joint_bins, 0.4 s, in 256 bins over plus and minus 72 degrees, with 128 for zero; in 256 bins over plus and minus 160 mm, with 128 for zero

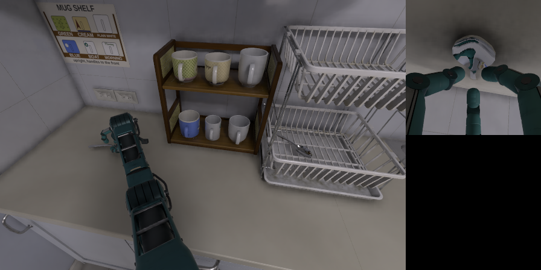R joints -26 56 55 -5 -65 -107, 686 370 31, 17 68 -71, -87 44 21, 26, tips 0 -22 153, 18 11 152, -18 11 152. Torso joints 521. Base. Head -1 41. Camera 114 -1 573, 75 -2 -66, -2 -100 0

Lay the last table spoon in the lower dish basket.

127 130 120 127 133 130 45 128 128 128 128 128 128 128 128 128 128 128 128 128 128 128
